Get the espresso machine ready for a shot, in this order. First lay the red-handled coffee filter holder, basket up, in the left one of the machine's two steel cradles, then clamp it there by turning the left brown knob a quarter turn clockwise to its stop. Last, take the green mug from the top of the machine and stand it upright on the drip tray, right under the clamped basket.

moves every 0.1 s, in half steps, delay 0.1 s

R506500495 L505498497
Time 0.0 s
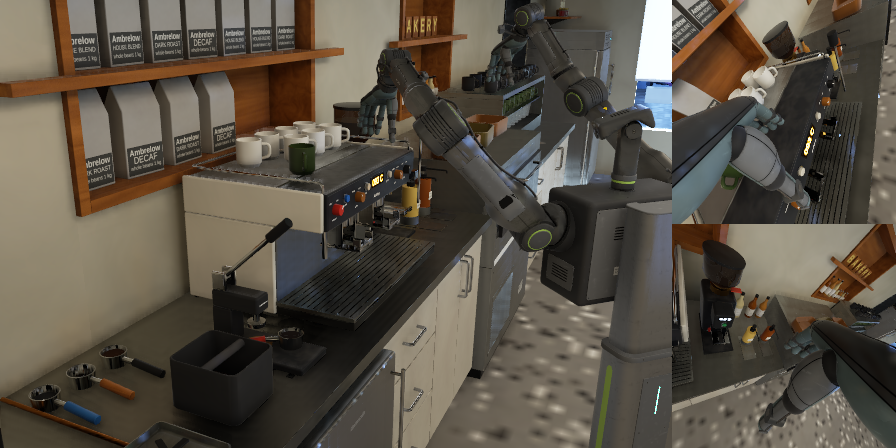C518 R647554841500600500468500595114t518487647i525624648m505625649r485625645l467623622e703561780 L537585741500600500532500405114t518513647i525376648m505376649r485375645l467377622e565562640

R506498495e497496495 L503496497
R506490495e497488497 L503488497e499488504
R506478495e498478499 L503476497e499476504
R505466497e499464497 L505462497e501464504
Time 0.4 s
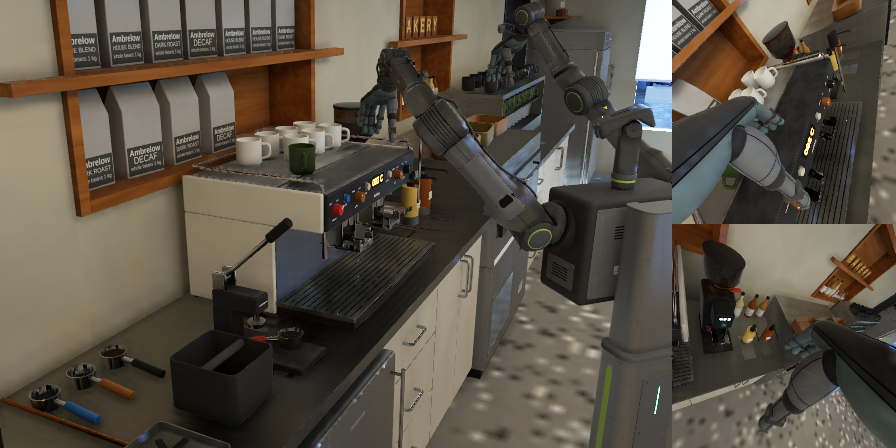C518 R647553841500600500468500595114t518487647i525624648m505625649r485625645l467623622e703560779 L537584741501600500532500405114t518513647i525376648m505376649r485375645l467377622e565562640

R508454496e498450493 L505452497e501452504
R508444496e500426473 L505442497e505442506
R506436495e502404453 L505436497e508436509
R506438495e502412461 L503436497e506436508
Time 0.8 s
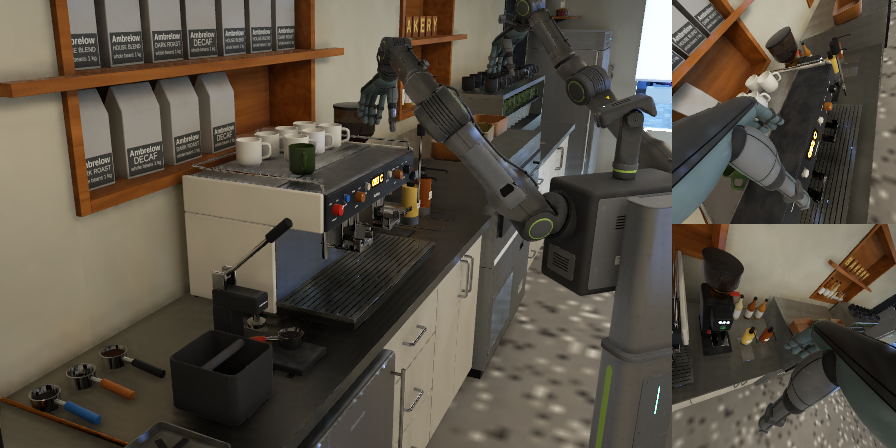C518 R647543841500600499468501595114t518487647i525624648m505625649r485625645l467623622e703547776 L537574741500600500532500405114t518513647i525376648m505376649r485375645l467377622e566551640

R506438495e501428477 L503438497e504438508
R505442497e499440491 L503440497e502440507
R504444499e499444497 L504442501e503442505
R504446499e497448501 L504442499e501444504
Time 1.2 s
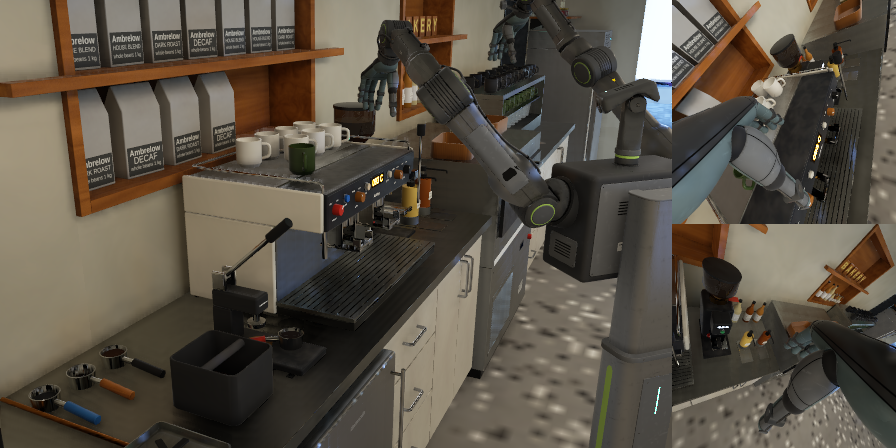C518 R647532841500600500468500595114t518487647i525624648m505625649r485625645l467623622e704534772 L537563741501600500532499405114t518513647i525376648m505376649r485375645l467377622e566541641

R506444495e497450503 L505444497e499446504
R506446495e496452505 L506442495e499446504
R506442494e499446497 L505440497e501442504
R508444496e498446499 L503440497e500442506
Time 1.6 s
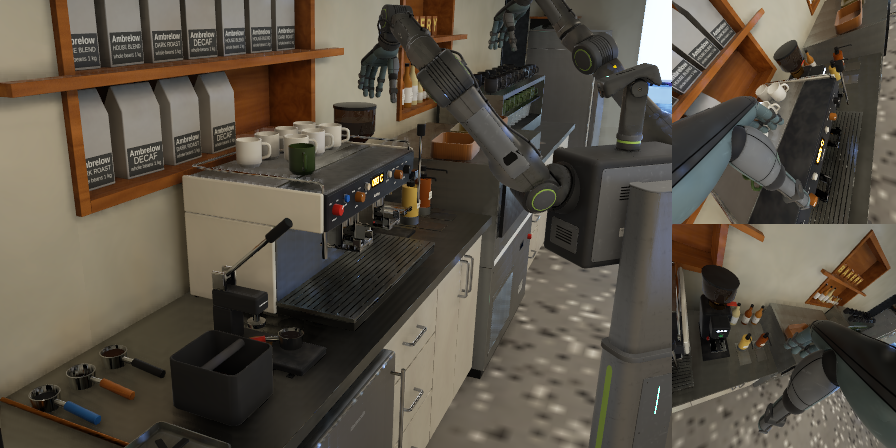C518 R647522841500600500468500595114t518487647i525624648m505625649r485625645l467623622e704525773 L537553741501600500532500405114t518513647i525376648m505376649r485375645l467377622e566531640

R508442496e499444496 L503440499e502442507
R508446496e496452505 L505444497e499444504
R506444495e498446499 L505442497e501442504
R506448495e497450503 L505444497e499446504
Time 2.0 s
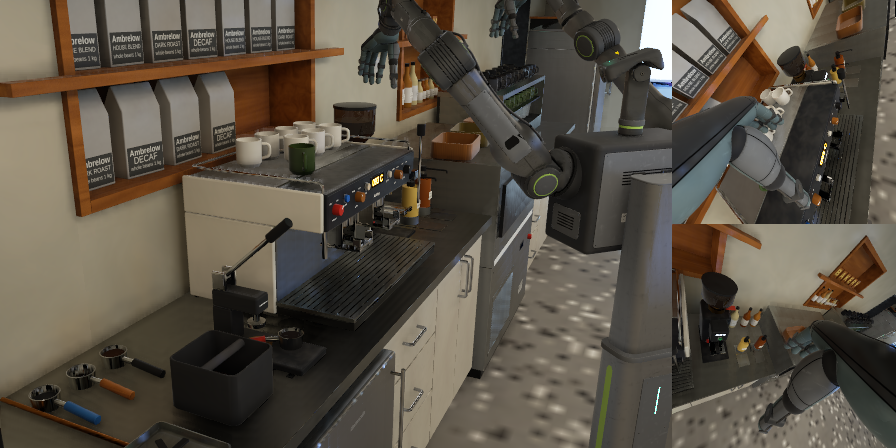C518 R647512841500600500468500595114t518487647i525624648m505625649r485625645l467623622e704515773 L537543741500600500532500405114t518513647i525376648m505376649r485375645l467377622e566521640

R506446495e498446499 L503442497e501444504
R508446496e497448501 L505442497e501444504
R508448496e496460513 L505446497e497446503
R508456494e492492546 L505454497e491454501
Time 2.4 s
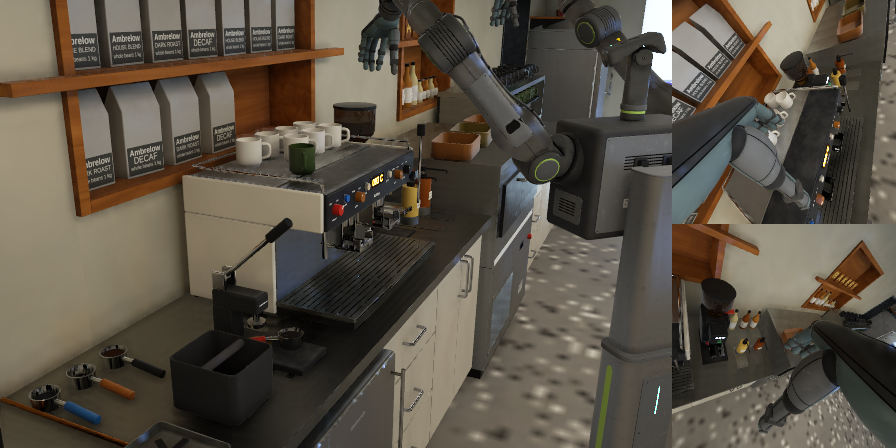C518 R647504841500600500468500595114t518487647i525624648m505625649r485625645l467623622e704507773 L537535741501600500532500405114t518513647i525376648m505376649r485375645l467377622e566514640

R508470496e492504546 L505466497e489466501
R507486498e494504527 L504480499
Re497494501
hold
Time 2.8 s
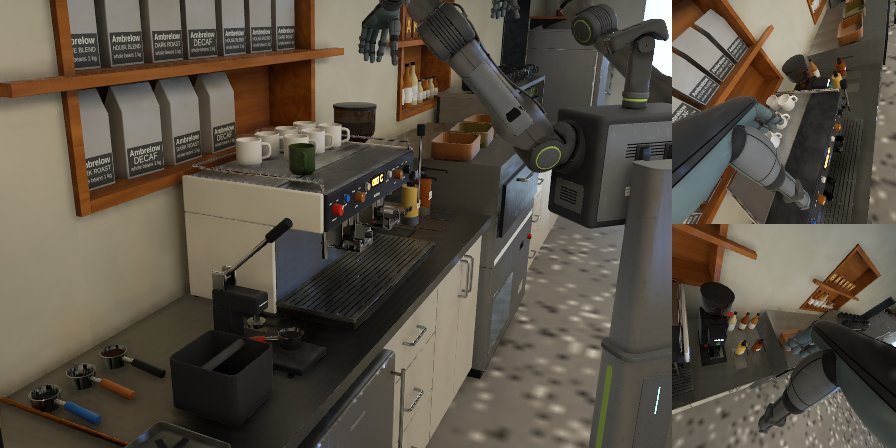C518 R647499842500600500468500595114t518487647i525624648m505625649r485625645l467623622e703506780 L537529742500600500532500405114t518513647i525376648m505376649r485375645l467377622e565507640

hold
hold
hold
hold
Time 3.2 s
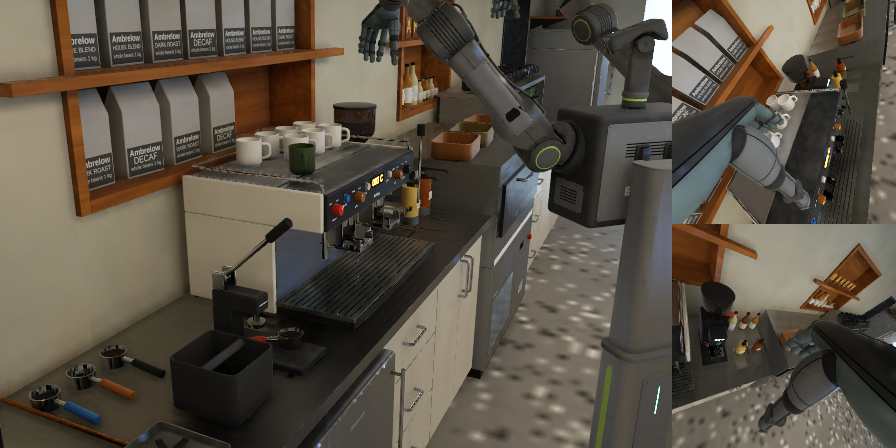C518 R647498841500600500468500595114t518487647i525624648m505625649r485625645l467623622e703505780 L537529741501600500532500405114t518513647i525376648m505376649r485375645l467377622e565507640

hold
Li501500500r500510501l500502501
Li502500500m501500500r500544495l502524508
Li503500500m502500500r502572464l506560497
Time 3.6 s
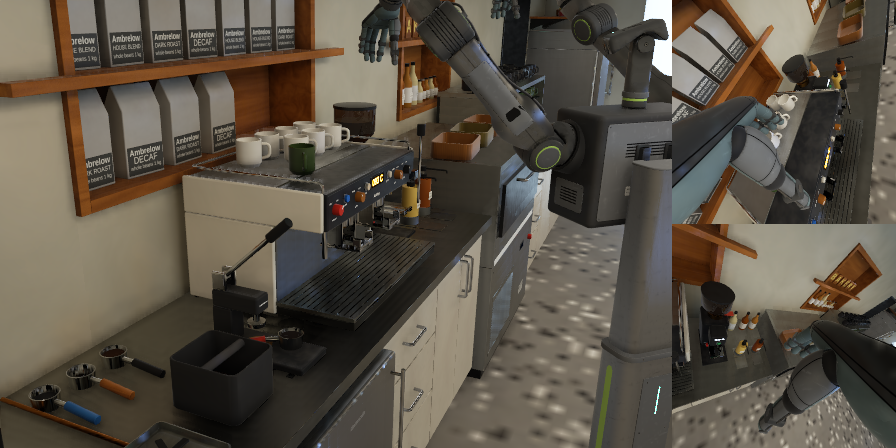C518 R647499841500600500468500595114t518487647i525624648m505625649r485625645l467623622e703505780 L537529741501600500532500405114t518513647i526376649m505376649r485383645l467380624e565507640

Lm502500500r503559441l509571465
Lm502500500r502527445l506545443
Lr501504472l502513458
Ll500499481
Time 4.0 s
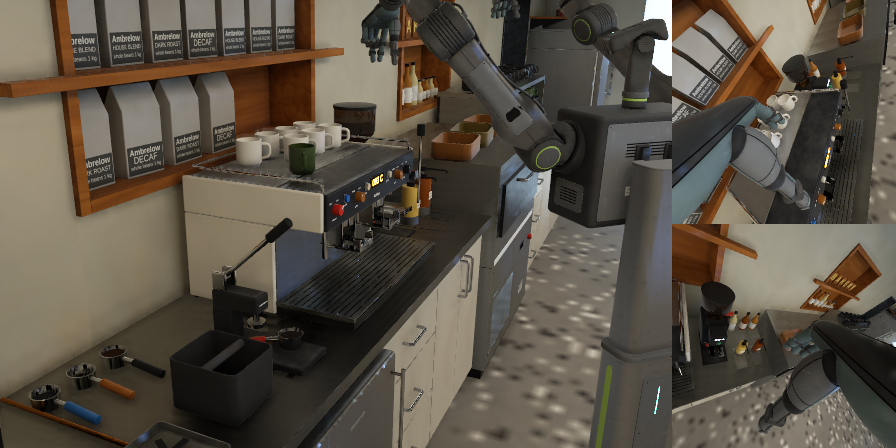C518 R647498841500600500468500595114t518487647i525624648m505625649r485625645l467623622e703505780 L537529741500600500532500405114t518513647i528376648m508376649r488452582l475455577e565507640

Lr500500497l500499496
Ll501500498
L503502497r500500499l500500498
L504512495498502499500
L504524493494506498500
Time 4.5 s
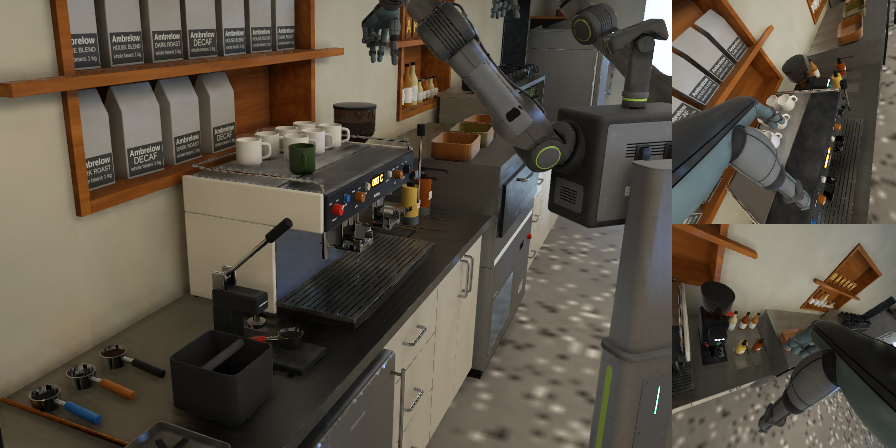C518 R647498841500600500468500595114t518487647i525624648m505625649r485625645l467623622e703505780 L537529741500600500532500405114t518513647i528376648m508376649r488452579l475454572e565507640

L503536490490508497500
L504548489489510496500
L504560487487514496500
L507570485484516497500
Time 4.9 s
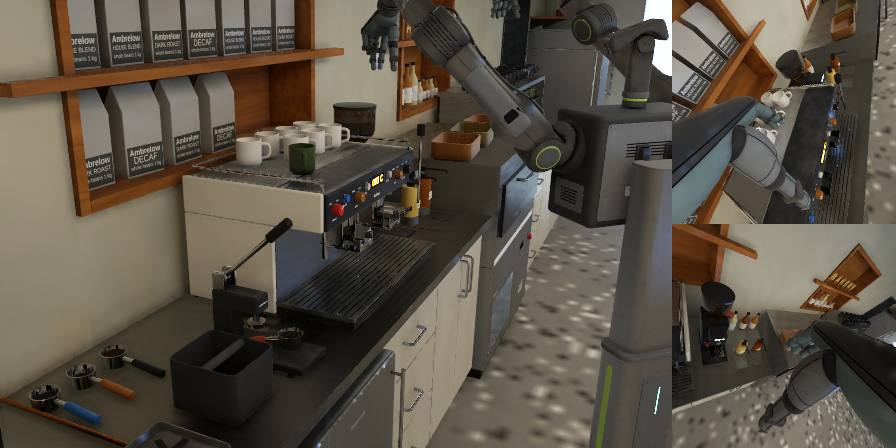C518 R647498841500600500468500595114t518487647i525624648m505625649r485625645l467623622e703505780 L537535740502600495528495404114t518513647i528376648m508376649r488452579l474454571e561510640

L509578484482518497500
L512584481480520496500
L515590479478524495500
L517594478476528495500
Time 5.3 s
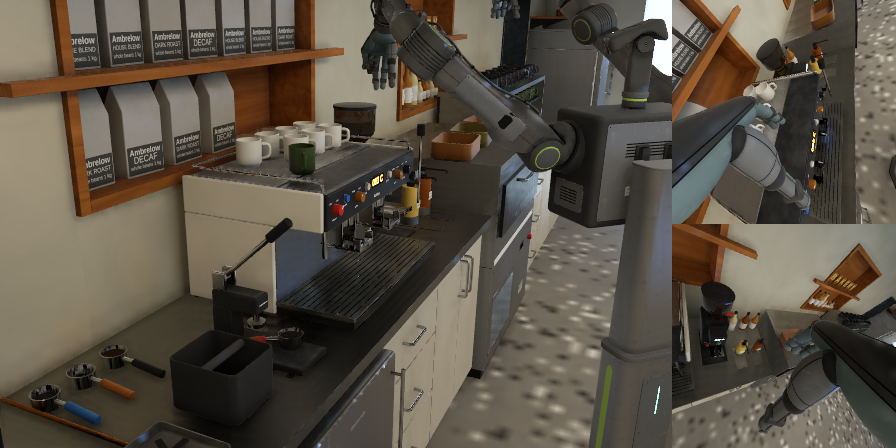C518 R647498841500600500468500595114t518487647i525624648m505625649r485625645l467623622e703505780 L538551737503599483515483403114t518513647i528376648m508376649r488452579l474454571e551522642

L520598477476530495500
L522600475476530495500
L525602474478532495500
L527600475480534498500e453586523
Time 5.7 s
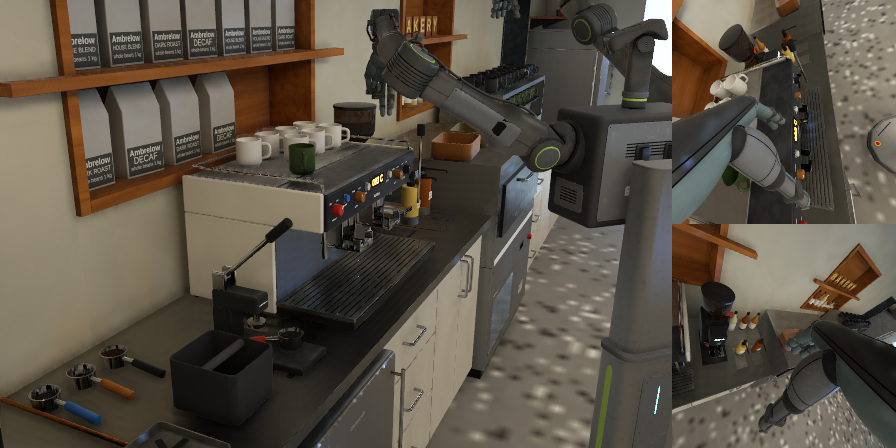C518 R647498841500600500468500595114t518487647i525624648m505625649r485625645l467623622e703505780 L541568733502595469497469405114t518513647i528376648m508376649r488452579l474454571e543534645

L529598475482536499500e454590528
L531594474482536499500
L533590475482536499500
L534584477484538499500
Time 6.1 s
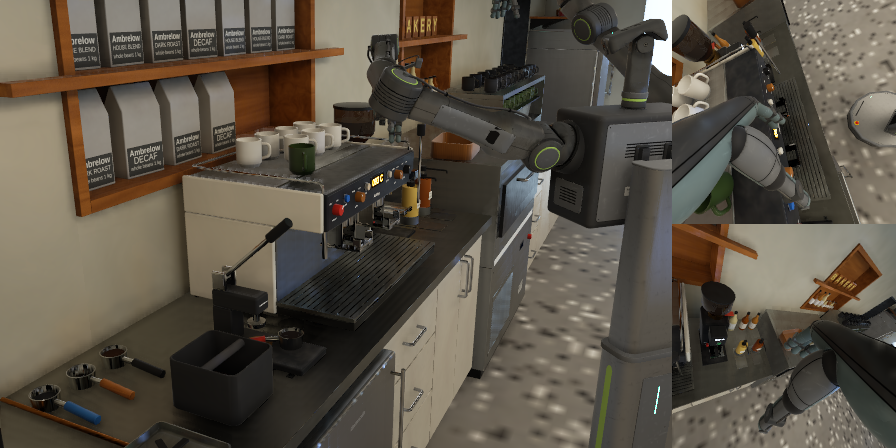C518 R647498841500600500468500595114t518487647i525624648m505625649r485625645l467623622e703505779 L544584730496591459479459411114t518513647i528376648m508376649r488452579l474454571e538545648

L533578481485538500500
L533574483487536500500
L532568485489534501500
L531562487491532501500
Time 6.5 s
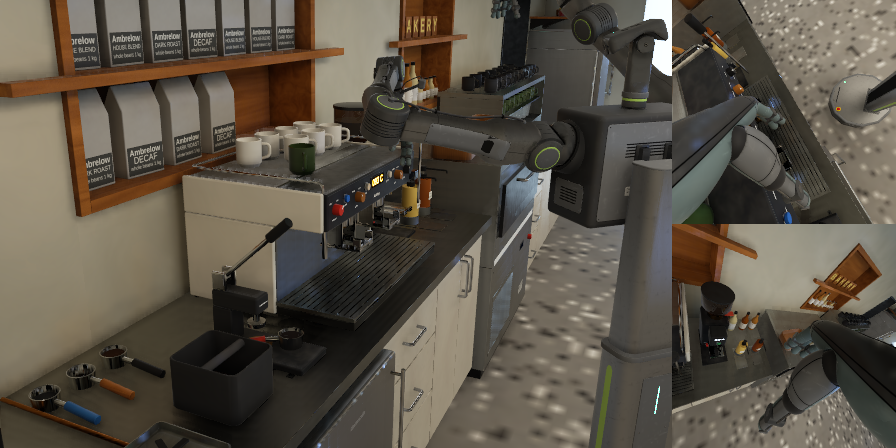C518 R647498841500600500468500595114t518487647i525624648m505625649r485625645l467623622e703505779 L550600726485587452458451424114t518513647i528376648m508376649r488452579l474454571e531565655

L531554489493532502500
L530548492495528503500
L527542494496526501500
L525536495497522501500
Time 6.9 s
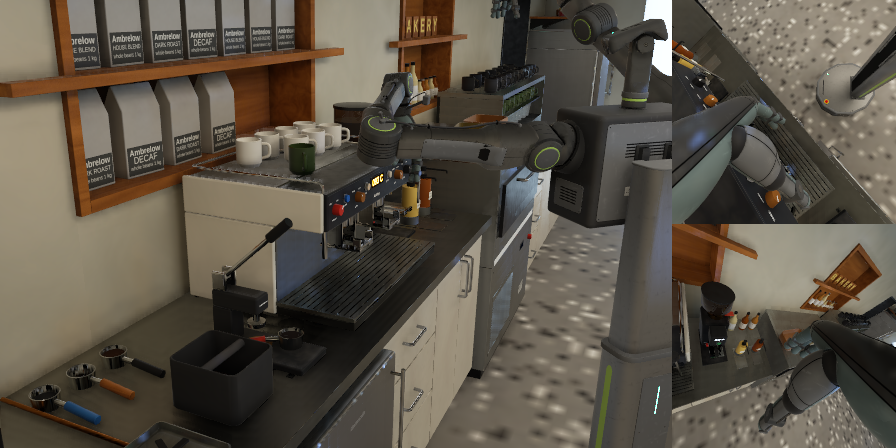C518 R647498841500600500468500595114t518487647i525624648m505625649r485625645l467623622e703505779 L554610725475584453445447435114t518513647i528376648m508376649r488452579l474454571e529578660

R506502495 L520530496497520501500
L518524497497516501500
L516518496497514501500
L513512498499510502500
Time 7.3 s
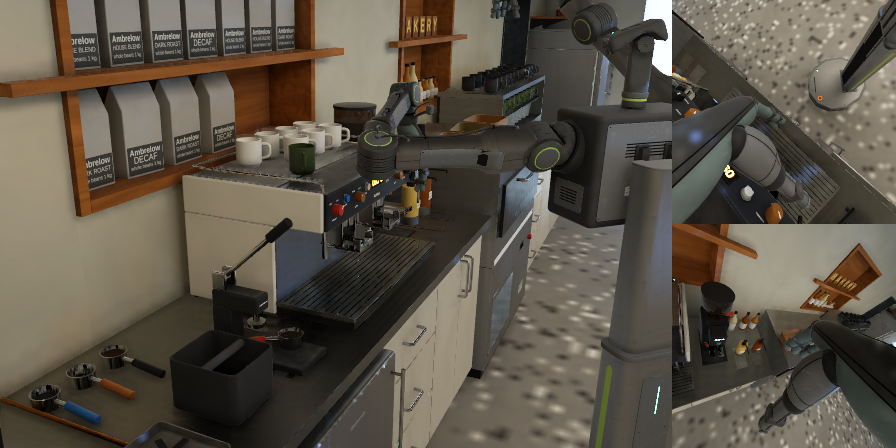C518 R647498841500600500468500595114t518487647i525624648m505625649r485625645l467623622e703505779 L556616725468583455438446443114t518513647i528376648m508376649r488452579l474454571e529586664

L509506497
L507502498500502500500
hold
L503498497
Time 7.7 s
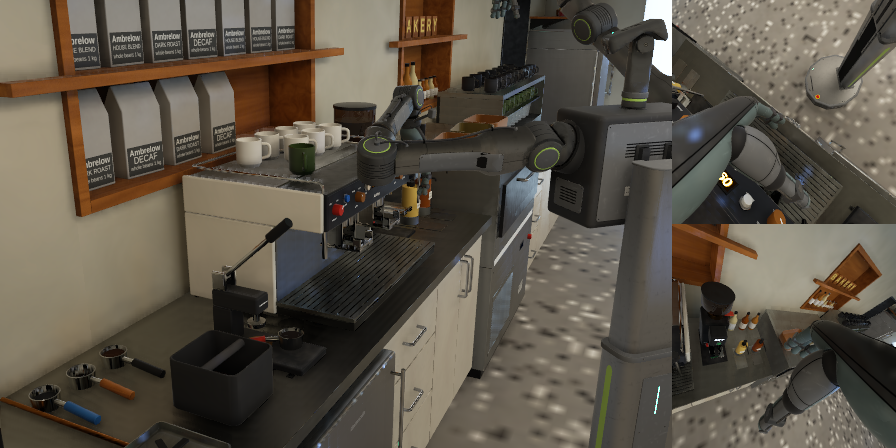C518 R647498841500600500468500595114t518487647i525624648m505625649r485625645l467623622e703505779 L557617725466583455437445446114t518513647i528376648m508376649r488452579l474454571e529588665

hold
hold
hold
hold
hold
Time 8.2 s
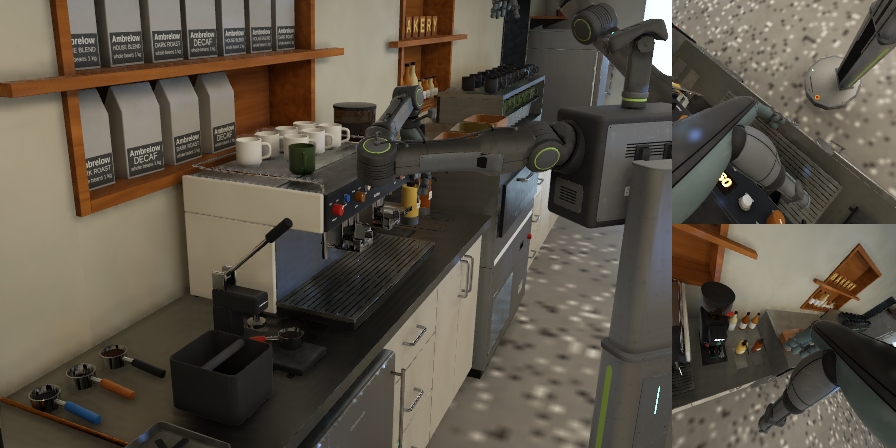C518 R647498841500600500468500595114t518487647i525624648m505625649r485625645l467623622e703505779 L557617724467583455436445446114t518513647i528376648m508376649r488452579l474454571e529588665

L506496495
hold
L506496495
L505496497
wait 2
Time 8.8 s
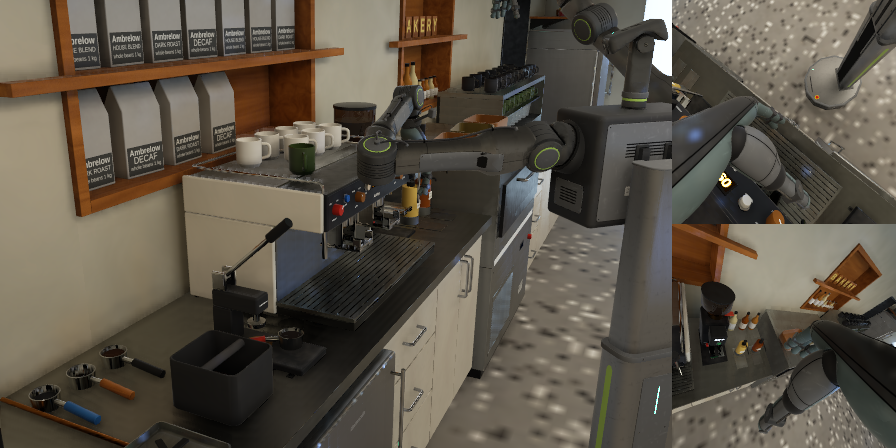C518 R647498841500600500468500595114t518487647i525624648m505625649r485625645l467623622e703505779 L558617724467583455437445446114t518513647i528376648m508376649r488452579l474454571e529587665

L496510486496494505500t500498501i500504501m500502500
L490526472493486510500t500495501i500508501m500506500
L480548450486476517500t500492501i500510500m500509500
L472564435483468520500t500490501i500504500m500510500
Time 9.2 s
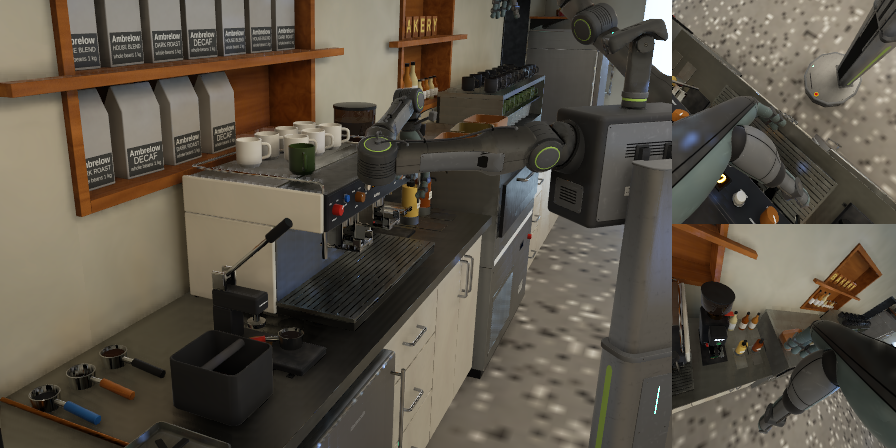C518 R647498841500600500468500595114t518487647i525624648m505625649r485625645l467623622e703505779 L556621720466579449443440444107t518509648i528385650m508382649r488452579l474454571e529587661

L465574422480462525500t500491500i500503500m500505500
L463580417479460527500t500495500i500501500m499500500
L461580415480458530500t500501500i500505500m500503500r500500499l501499499
L462580413482458530500t500507499i500500499m500502500r500499500l501500500
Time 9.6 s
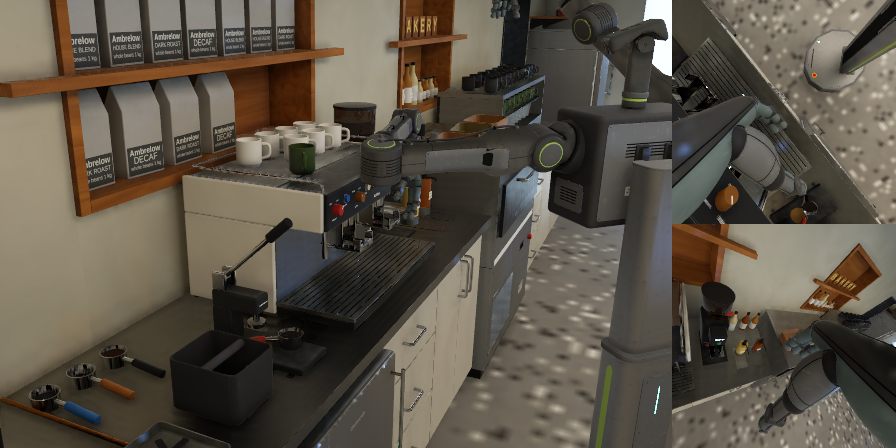C518 R647498841500600500468500595114t518487647i525624648m505625649r485625645l467623622e703505779 L549635706469566432468425442095t518501649i528388649m507387649r488452578l474454571e531585649

L461578410486456533500t500502499i500501500m500503500
L461576408489456536500t500500499m500501500
L459574408493458537500t500499499
L457574409497458537500t500497500
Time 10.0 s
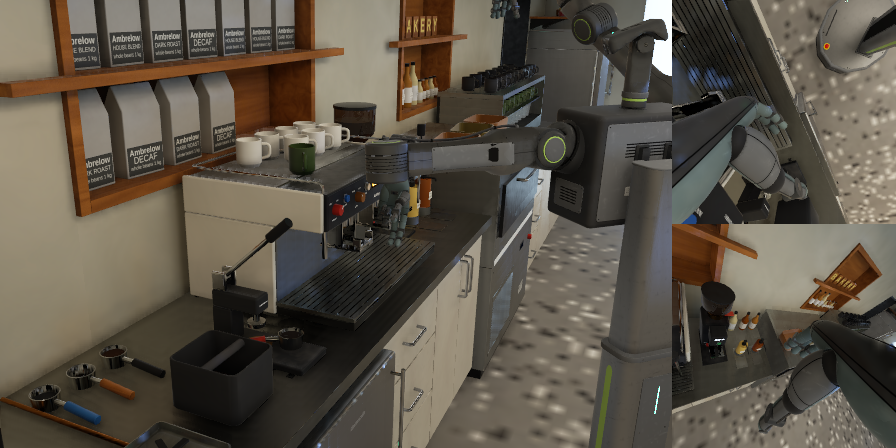C518 R647498841500600500468500595114t518487647i525624648m505625649r485625645l467623622e703505779 L542649689477554419500417444096t518503648i528389649m507389649r488452579l475454571e534582638

L452576412501460538500i500502500m500502500
L447576414505460539500t500486502i500508501m500508500r500500497l500499498
L442576417510462541500t500500499i500499500m500499500r500501500l500499500
L436574422515462540500t500502499i500497500m500497500l500500501
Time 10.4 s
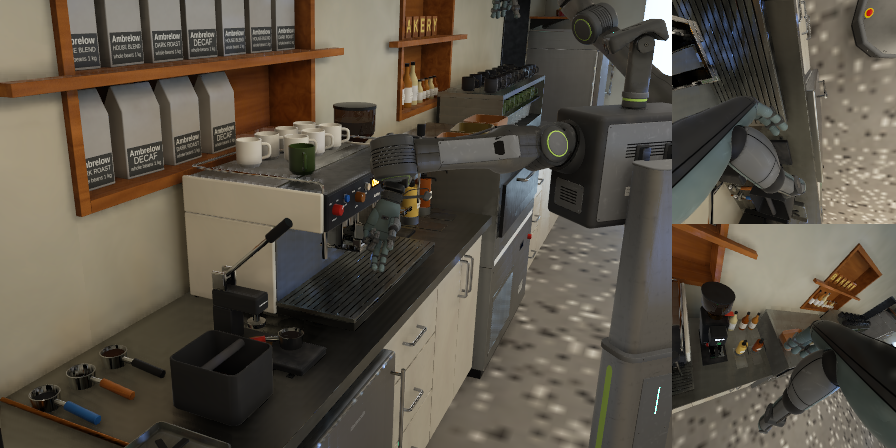C518 R647498841500600500468500595114t518487647i525624648m505625649r485625645l467623622e703505779 L532662674487551415533421448082t518494649i528394650m507394649r488452577l475453570e537578630

L433572427521464540500i500496499r500500501
L428570429526466539500
L420568433531468537500
L415564436535472536500
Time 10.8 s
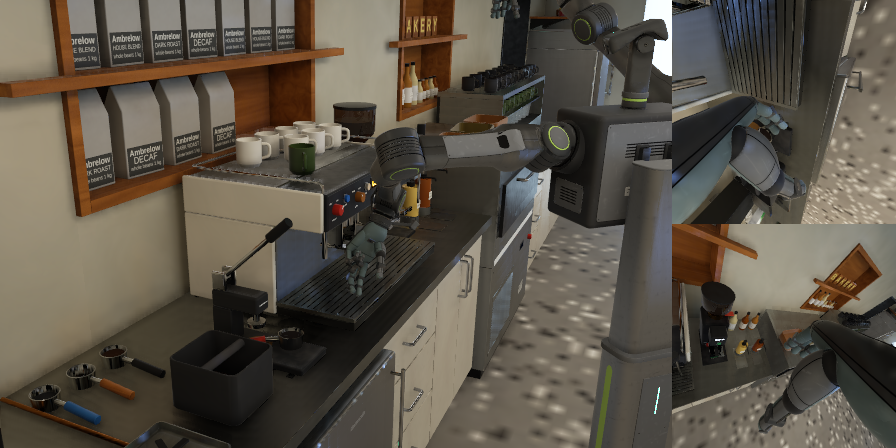C518 R647498841500600500468500595114t518487647i525624648m505625649r485625645l467623622e703505779 L521674663492557419558436449092t518499648i528390649m507389649r488452578l474454571e540575625

L408560440540474533500
L404554443542476532500
L400548444547478529500
L400542444551480526500
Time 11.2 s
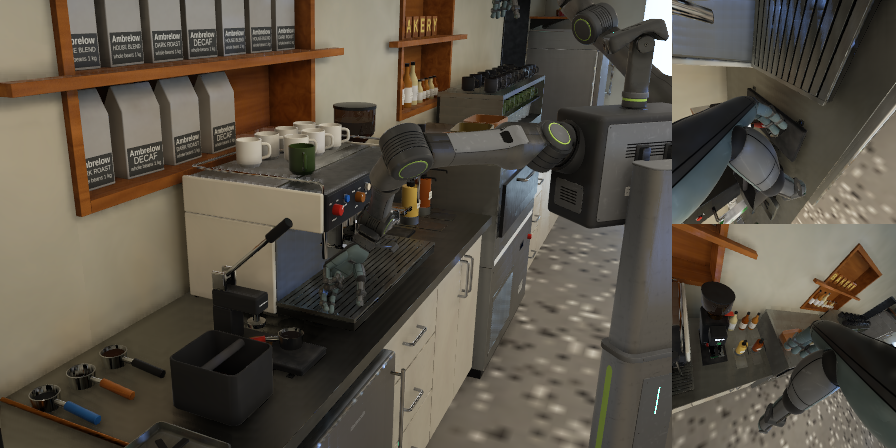C518 R647498841500600500468500595114t518487647i525624648m505625649r485625645l467623622e703505779 L503687652492575435578464449092t518499648i528390649m507389649r488452578l474454571e543572617

L404534445550482522500
L413524450547484519500
L433516460540488514500
L453510471530492511500
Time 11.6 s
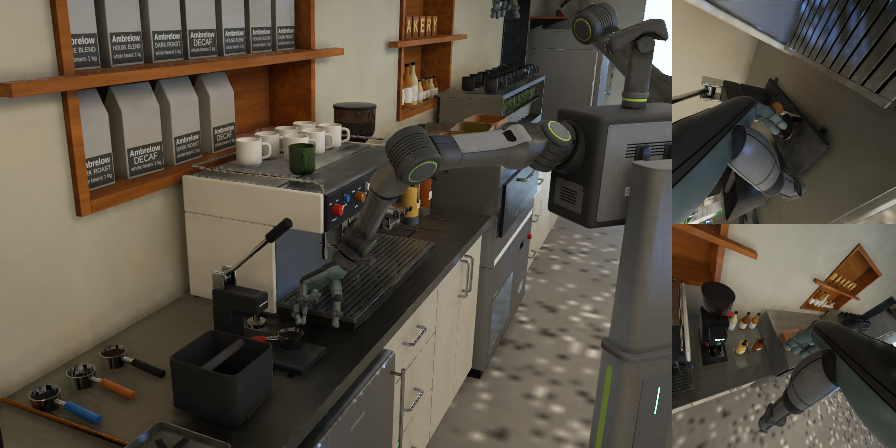C518 R647498841500600500468500595114t518487647i525624648m505625649r485625645l467623622e703505779 L486693645489589456586487451092t518499648i528390649m507389649r488452578l474454571e547574611

L474504483
hold
hold
hold
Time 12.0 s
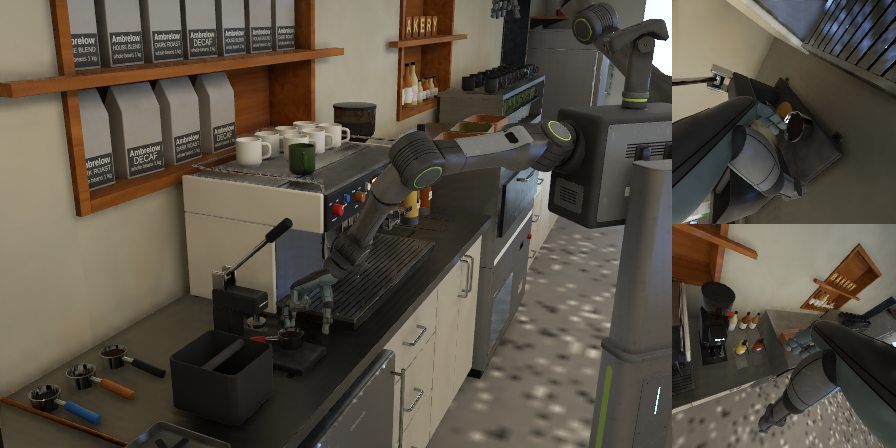C518 R647498841500600500468500595114t518487647i525624648m505625649r485625645l467623622e703505779 L483695643487592463587493452092t518499648i528390649m507389649r488452578l474454571e548575609

L503496499502500501500
hold
L503496497
L503498499500502500500
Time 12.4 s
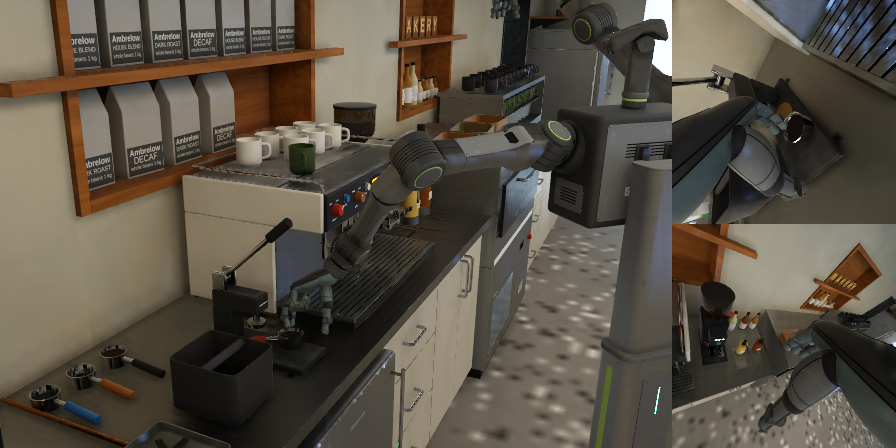C518 R647498841500600500468500595114t518487647i525624648m505625649r485625645l467623622e703505779 L482695643487592463587493452092t518499648i528390649m507389649r488452578l474454571e548575609

L491502508503510499500
L478508516505518497500
L466512521508522496500
L463514524508524494500
